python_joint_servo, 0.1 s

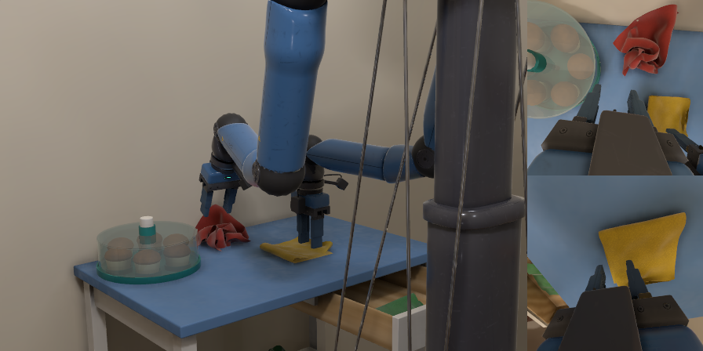R joints -19 6 87 -1 -92 -72, 463 -91 863, 3 -1 -100, 100 0 3, 40. L joints -16 13 90 -5 -79 10, 594 92 948, 42 -3 -91, -9 -100 0, 50. Torso joints 794. Base. Camera -984 1012 1401, 81 -55 -20, -56 -83 -3
right.servo_j([-0.325, 0.112, 1.525, -0.022, -1.613, -1.248])
right.gripper.move(0.040)
left.servo_j([-0.271, 0.230, 1.575, -0.081, -1.377, 0.183])
left.gripper.move(0.050)
torso.move(0.794)
base.move(0.000, 0.000, 0.000)

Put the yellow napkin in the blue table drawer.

right.servo_j([-0.326, 0.109, 1.511, -0.020, -1.590, -1.247])
left.servo_j([-0.274, 0.229, 1.576, -0.086, -1.374, 0.186])
